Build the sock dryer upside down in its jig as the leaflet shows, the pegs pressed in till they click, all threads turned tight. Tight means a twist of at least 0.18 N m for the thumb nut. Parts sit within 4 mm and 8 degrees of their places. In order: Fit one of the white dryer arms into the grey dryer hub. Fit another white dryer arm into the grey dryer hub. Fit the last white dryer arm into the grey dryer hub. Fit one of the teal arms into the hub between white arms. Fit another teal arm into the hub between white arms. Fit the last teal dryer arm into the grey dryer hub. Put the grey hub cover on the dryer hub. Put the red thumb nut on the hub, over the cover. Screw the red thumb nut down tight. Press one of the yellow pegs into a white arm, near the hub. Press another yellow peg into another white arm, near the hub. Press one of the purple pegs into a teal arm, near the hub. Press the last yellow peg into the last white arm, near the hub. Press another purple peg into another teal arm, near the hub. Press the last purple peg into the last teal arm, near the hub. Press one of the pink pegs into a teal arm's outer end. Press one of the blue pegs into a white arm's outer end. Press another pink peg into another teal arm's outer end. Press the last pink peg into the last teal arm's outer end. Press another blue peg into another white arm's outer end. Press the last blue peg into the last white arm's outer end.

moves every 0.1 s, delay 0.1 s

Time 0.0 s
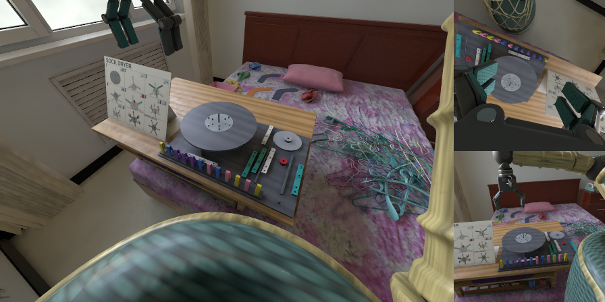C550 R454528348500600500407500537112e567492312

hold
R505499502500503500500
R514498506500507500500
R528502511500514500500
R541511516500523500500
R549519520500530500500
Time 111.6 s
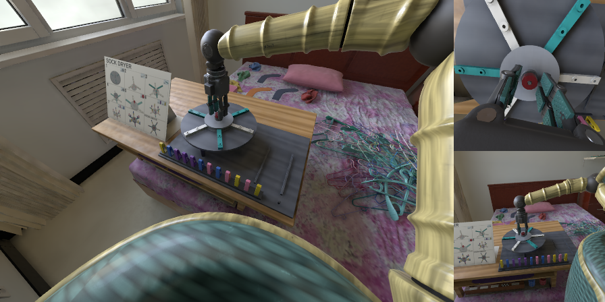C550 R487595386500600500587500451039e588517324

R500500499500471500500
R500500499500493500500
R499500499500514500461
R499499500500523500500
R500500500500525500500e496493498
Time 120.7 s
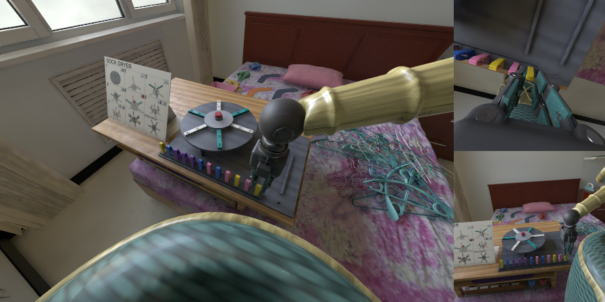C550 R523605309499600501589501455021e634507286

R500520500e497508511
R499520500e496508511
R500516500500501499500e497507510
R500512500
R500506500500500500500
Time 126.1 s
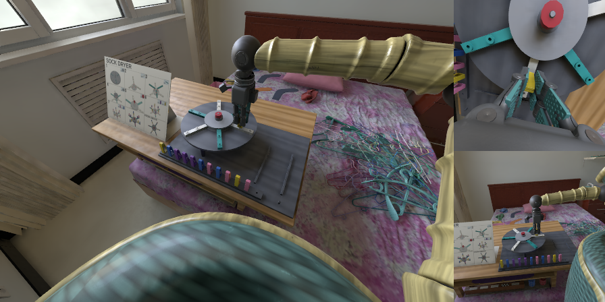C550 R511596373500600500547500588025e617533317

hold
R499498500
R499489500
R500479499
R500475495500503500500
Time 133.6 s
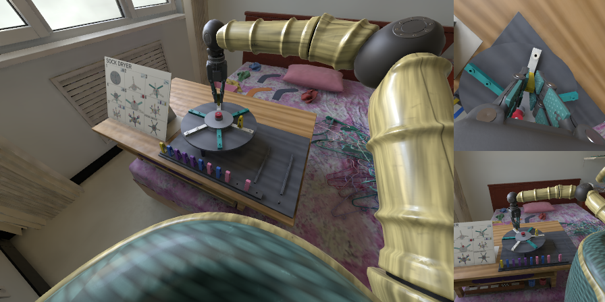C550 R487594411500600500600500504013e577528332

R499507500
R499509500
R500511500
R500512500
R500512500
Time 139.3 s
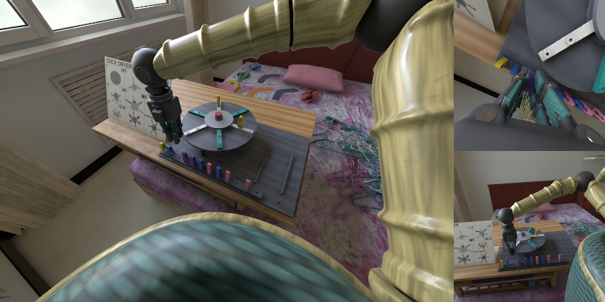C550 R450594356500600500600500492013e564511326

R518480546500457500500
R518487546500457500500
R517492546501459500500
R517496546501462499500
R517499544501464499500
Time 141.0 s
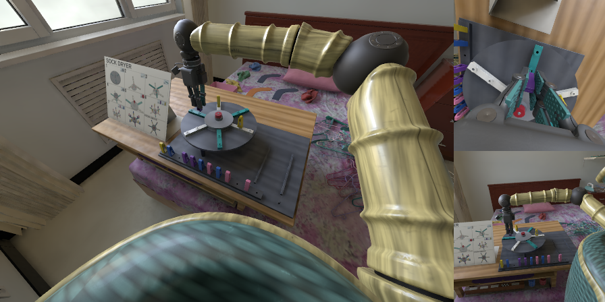C550 R466591396500600501547500588013e570534336

R497505504
R498504502
R499504500
R500504499
R500505499
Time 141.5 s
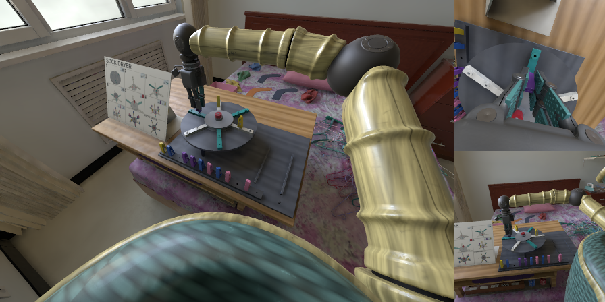C550 R465594398500600501547499588013e568535336

R500507500
R500508500
R500509500499500499500
R500511500
R500511500
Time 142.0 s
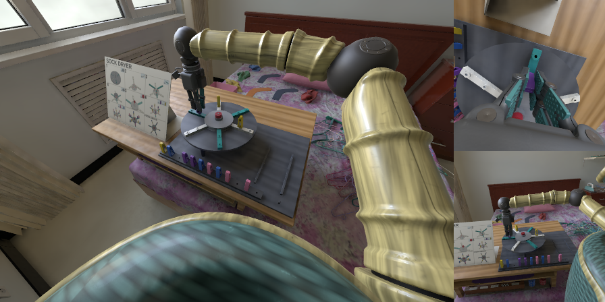C550 R464596398500600500547500588013e568536337

hold
hold
R500505500
R500502500500500500511
R501501500
hold
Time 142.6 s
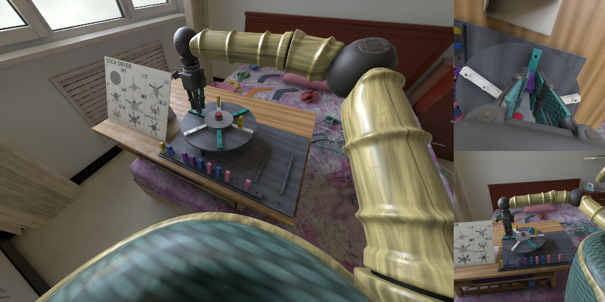C550 R465596398500600500547500588022e568536337

hold
R499497500
R499489500
R499480499
R498475496500502500500
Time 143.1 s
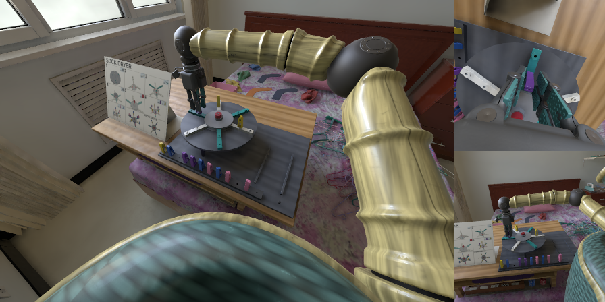C550 R465594398500600500547500588024e568535336

R494477492500507500500
R485484483500515500500
R476492472500523500497
R470499464500531500500
R468504461499538500500e483484495
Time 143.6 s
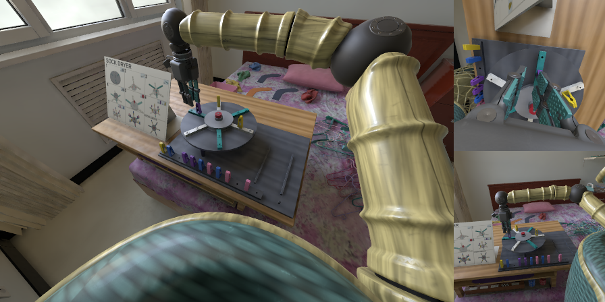C550 R458585390500600501565500576024e565527334

R468508461499541500500e481485495
R469511462500541500500
R470514463500541500500
R471518464500540501500
R474521469500536501500
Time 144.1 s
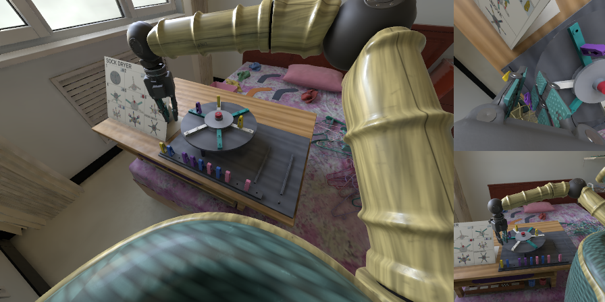C550 R439590367500600500600500503021e551515329

R478523474499530500500
R484522481499523500500
R490521488500517500500
R495516493500510501500
R498511496500506501500
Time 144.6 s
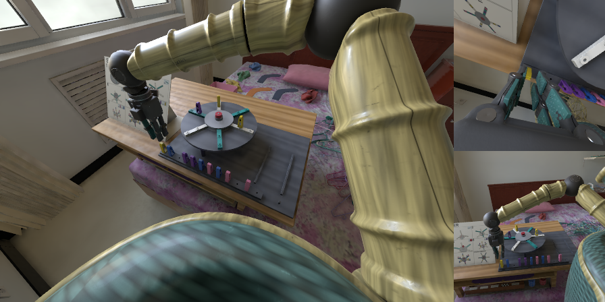C550 R430602356500600500591500458021e542513328

R500506499
hold
hold
hold
hold
R500507500
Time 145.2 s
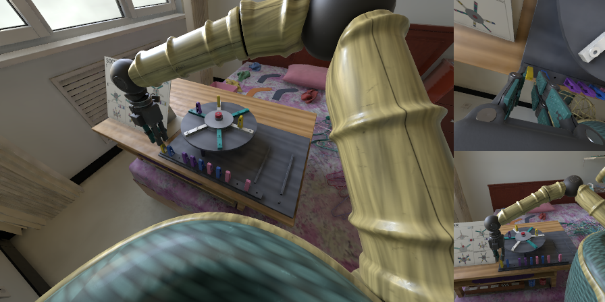C550 R430605356500600500589500455021e542513328

R500515500
R500520500
R500521500
R500518500
R500513499
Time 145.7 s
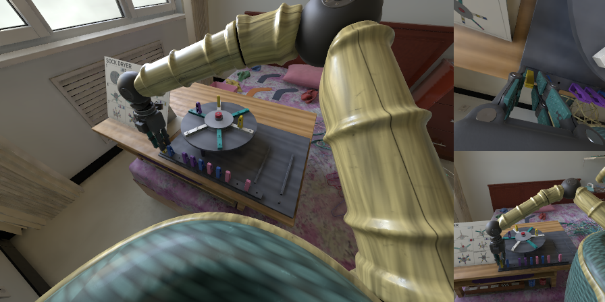C550 R430614356500600500589500455021e540517330

R500506499
hold
R500500500
R500500500500500500479
hold
hold
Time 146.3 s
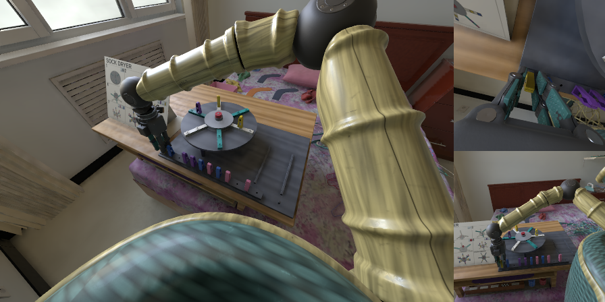C550 R430616356500600500589500455019e540518330

hold
hold
hold
R500490500
R502478501500502500500
R510465504500507500500
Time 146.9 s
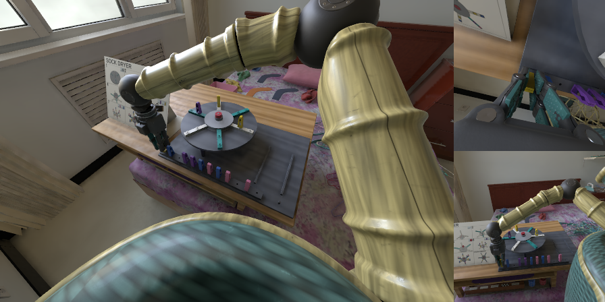C550 R430612356500600500589500454013e541516329

R519457508500512500500
R532456514500517500500
R541462518500519500500
R546471520499519500500
R547480520499518499500
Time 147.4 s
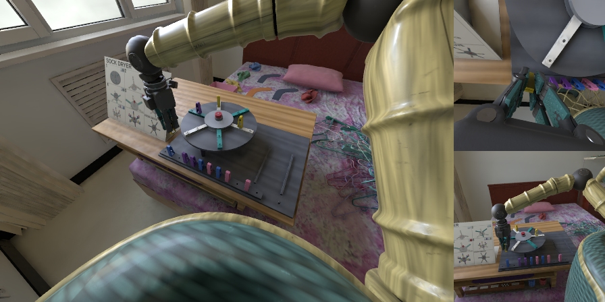C550 R448591364499600500571501430013e557504322

R541491518500514499500
R532499514500510499500
R520506509500506499500
R510509504500503500500
R503506501
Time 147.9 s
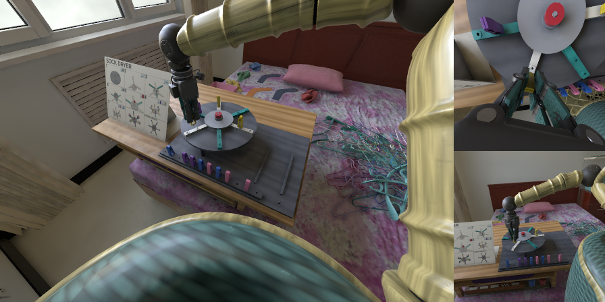C550 R463590370499600500558500418013e568502319

hold
hold
R504502501
R507505503
R506505502
R503504501
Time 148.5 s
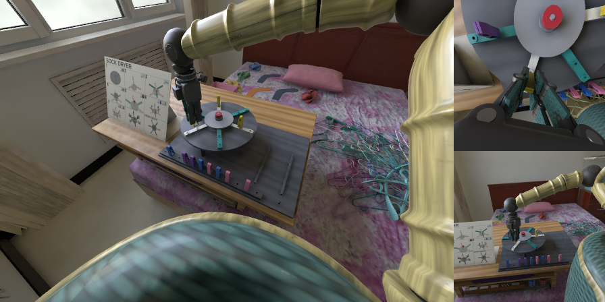C550 R465592371499600500558500418013e569502320

R500504500
R500504500
R500505500
R500507500
R500509500
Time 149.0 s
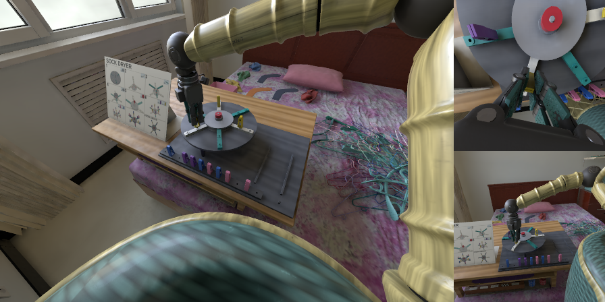C550 R466594371499600500558501418013e570503320

R500512500
R500512500
R500513500
R500513500
hold
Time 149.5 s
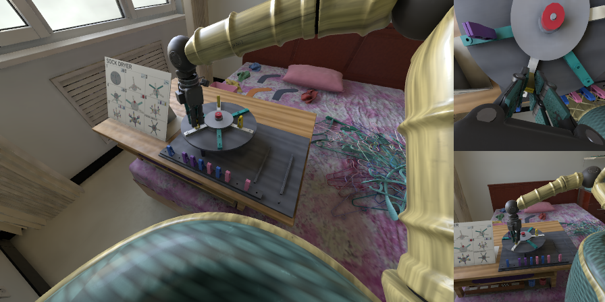C550 R465596371499600500558501418013e570504321

hold
R500505501
R500501501500500499511
hold
R500499500500500500500
R500499499
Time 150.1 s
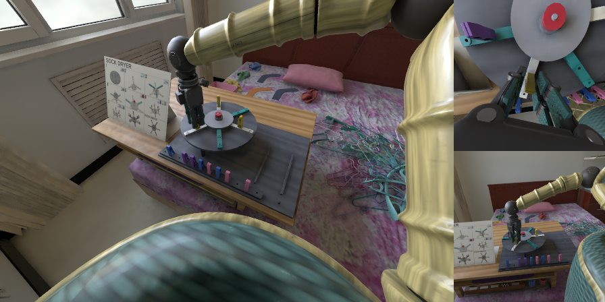C550 R466596371500600500558500418024e569504321

R500498499
R500490500
R500479500
R500474497500499500500
R499476491500497500500
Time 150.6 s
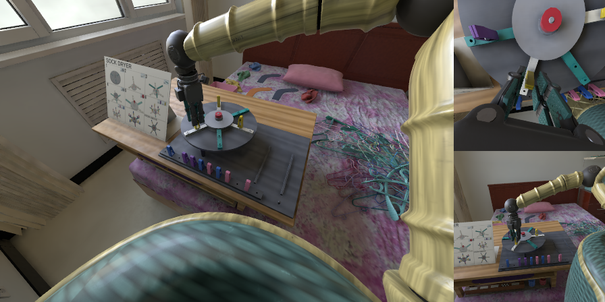C550 R466591371499600500558500418024e570502319

R498485478500493500500
R498495464500488500497
R498508454500483500500
R497518451500481500500
R497526456500481499500
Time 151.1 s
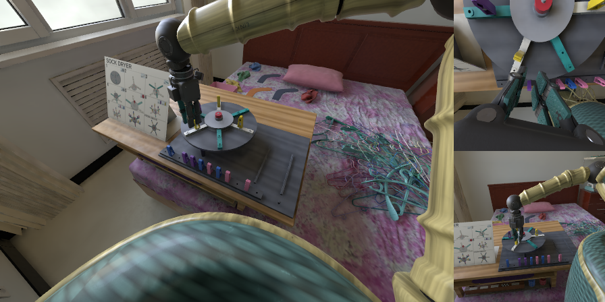C550 R465587354499600501574501433021e574497315

R498530464499483500500e504512508
R499530475499487500500e502515511
R499527485499490500500
R499520492499494500500
R499513497500497500500
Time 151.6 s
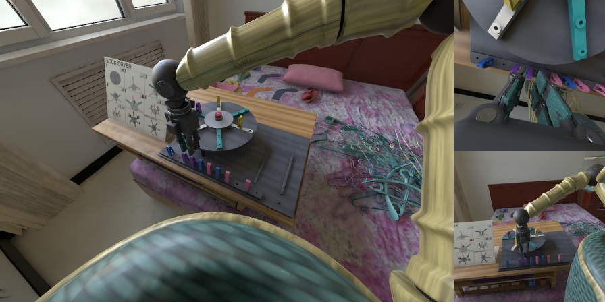C550 R464601339500600501588500453021e575502318

R500506500
hold
hold
hold
R500508500
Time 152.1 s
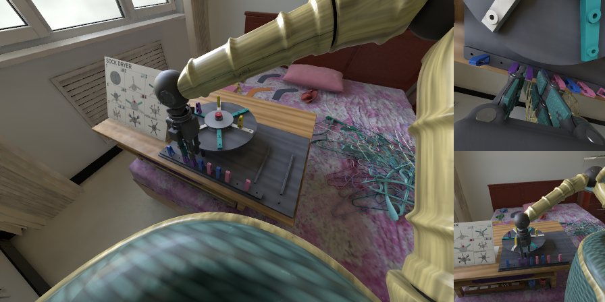C550 R464605339500600501589500455021e574504320

R499516500500499500500
R499521499
R500521499
R500518500
R500512500
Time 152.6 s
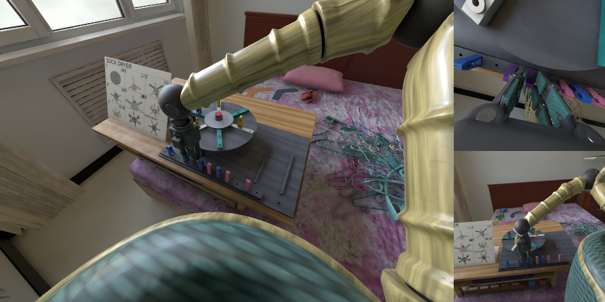C550 R464615339500600501590500456021e572508323

R500506500
hold
hold
R500500500500500500479
hold
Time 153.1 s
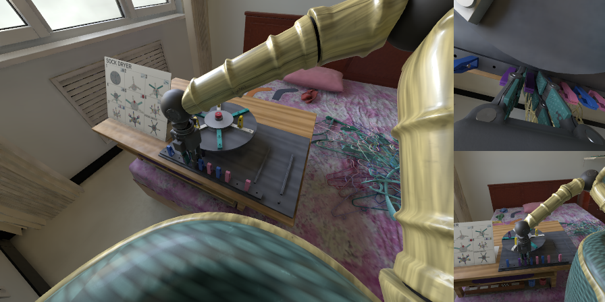C550 R464616339500600501590500456021e572508323

hold
hold
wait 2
R500490500
R500479500500499500500
R503465502500495500500
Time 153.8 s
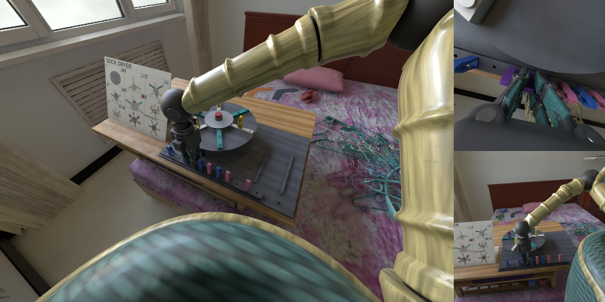C550 R464614339500600501590500456013e573507322

R508455506500490500500
R519452515499483500500
R530458523499478500500
R537469528500478500500
R538481529500480500500e537517497
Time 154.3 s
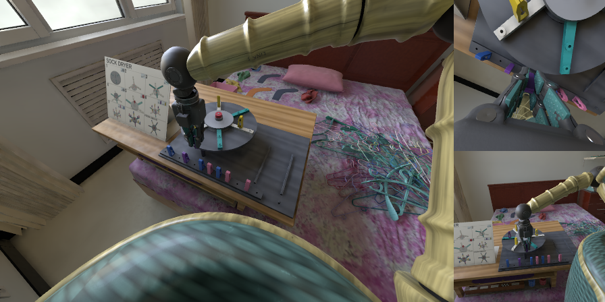C550 R474591346499600500598501483013e589506317

R534493526500483499500
R527504521500488499500
R516509512500493499500
R507510505500496500500
R502506502
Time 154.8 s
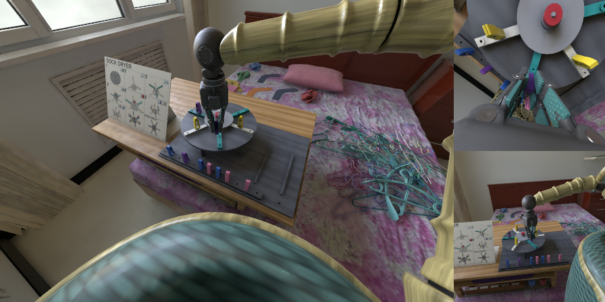C550 R488590357500600500600500506013e600513317

R500502500500499500500
hold
R500500500
hold
R501502503
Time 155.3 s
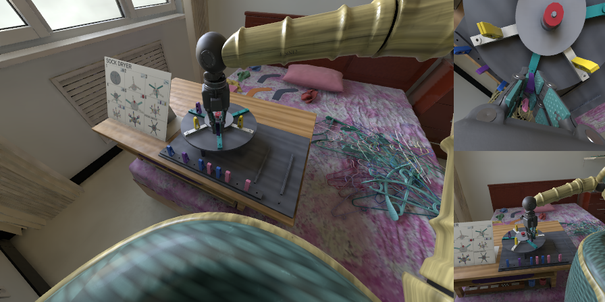C550 R488591357500600500600500508013e600514317

R501504506500499500500
R501505505
R501504503
R500504501
R499504500
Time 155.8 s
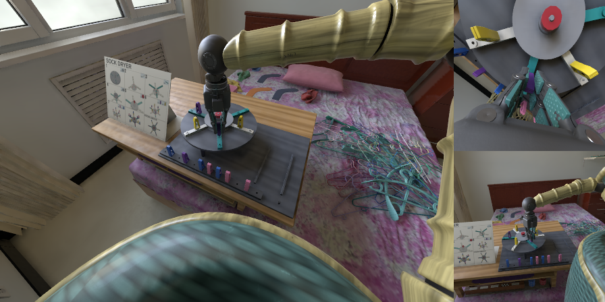C550 R489593359500600500600500509013e600515318

R499505500
R500506500
R500508500
R500508500
R500510500
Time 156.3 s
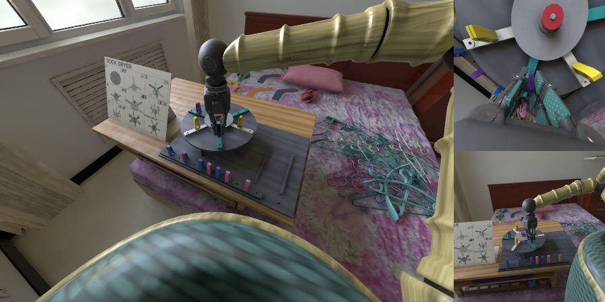C550 R489595360500600500600500509013e600516319

R500512500
hold
R500508500
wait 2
R500504500
R500500500500500499511
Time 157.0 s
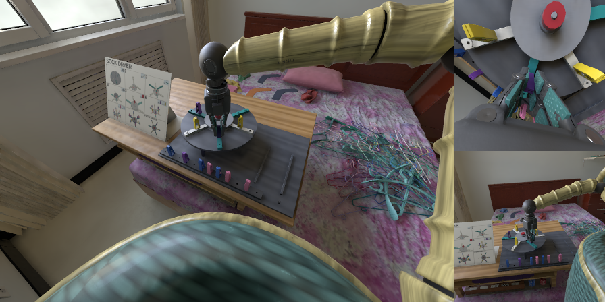C550 R489596360500600500600500509013e600517319

R500499500
R500499500500500500500
hold
R500498500
R500489500
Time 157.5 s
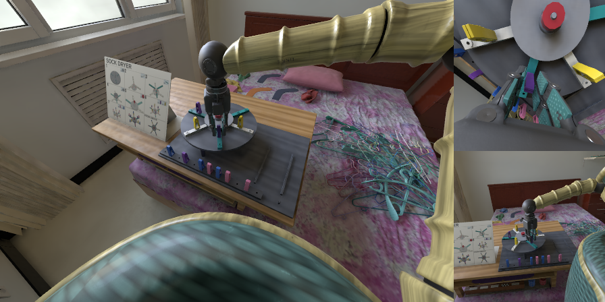C550 R489596359500600500600500509024e600516318

R499479499
R496474498500501500500
R490476495500504500500e493490497
R476486489500509500500
R462498482500513500500
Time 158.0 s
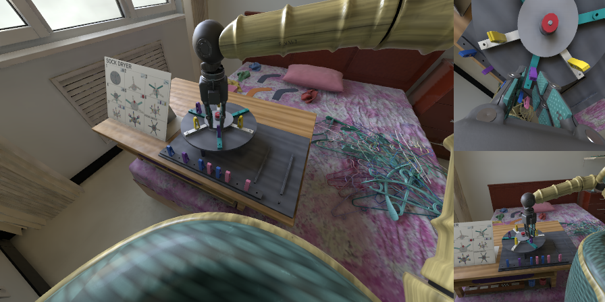C550 R484585357500600500600500502024e596510317

R453510478500518499500
R451519476500521500500
R456526478500521500500
R464530482500519500500
R474531487500515501500
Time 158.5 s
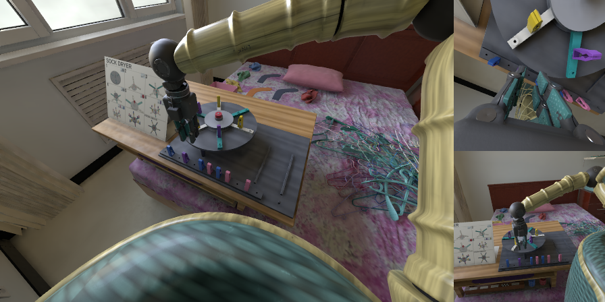C550 R460596345501600500594499466024e572504320

R483529492500511501500
R493521497500507501500
R498514499
R500507499500501500500
hold
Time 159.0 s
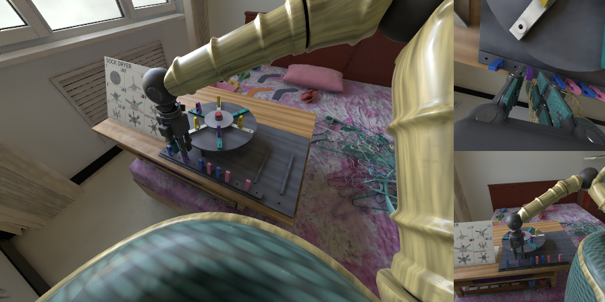C550 R455606343500600500589500455024e565505322

hold
hold
hold
hold
R499507500
R499515501500500501500
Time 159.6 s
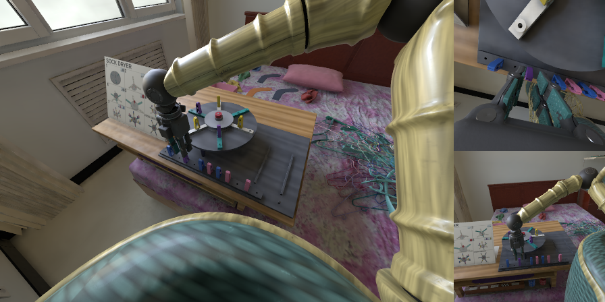C550 R455607343500600500589500455024e565505323

R500521501
R500521500
R500517499
R500512499
R500507500
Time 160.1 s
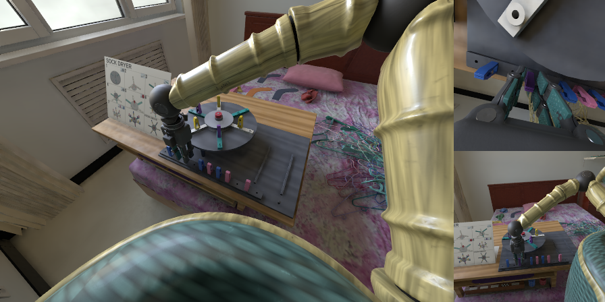C550 R455617343500600500589500455024e563509325

hold
hold
R500499500500499500476
hold
R500500500
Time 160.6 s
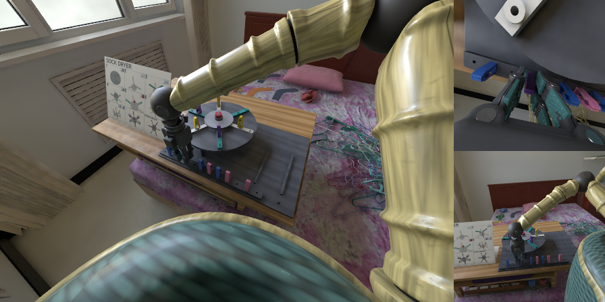C550 R455617343500600500590500456013e563510325

hold
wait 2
R500491500
R500480500
R501466501501501500500
R504458504500503500500
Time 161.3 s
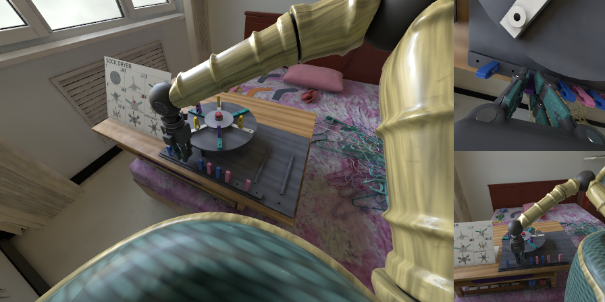C550 R455613343500600500590500456013e564508324

R514456514500506500500e519488489
R524460526500508500500
R533466535500510500500
R536473539499511499500
R538480541500512499500
